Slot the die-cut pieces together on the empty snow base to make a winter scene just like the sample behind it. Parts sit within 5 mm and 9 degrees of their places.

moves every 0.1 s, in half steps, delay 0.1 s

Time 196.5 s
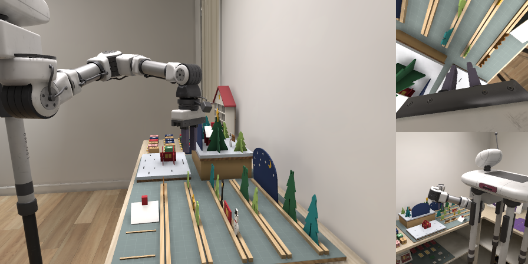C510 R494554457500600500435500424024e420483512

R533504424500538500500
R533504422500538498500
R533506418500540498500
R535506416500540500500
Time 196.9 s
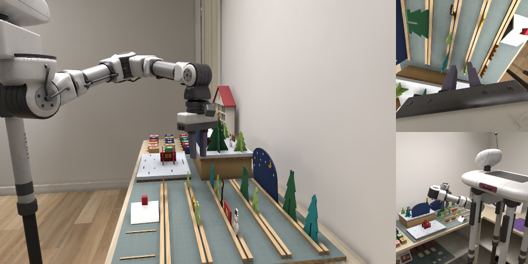C510 R500555441500600500417500444024e434485506

R539506412500540500500
R541506408500538500500
R541508402500536498500
R541514398500534498500
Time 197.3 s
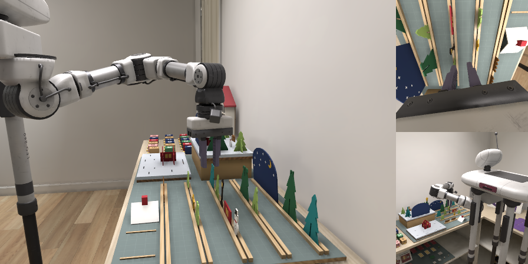C510 R508556423500600500405500470024e450487495

R541524404500528500500
R535534416500520500500
R524546446
R512550472
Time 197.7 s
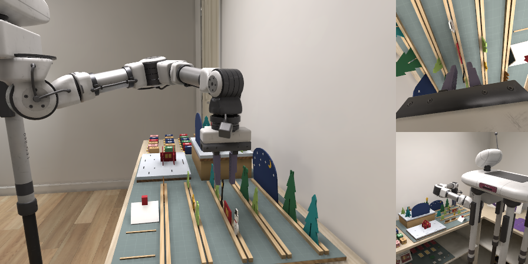C510 R516561404500600500401500487024e465491480

R504544492
R502530496
R500518500
R500510500
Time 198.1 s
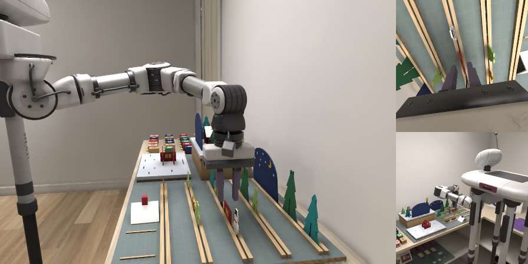C510 R517569402500600500401500487024e468496477

hold
hold
hold
R500512502498500500500
R500524502
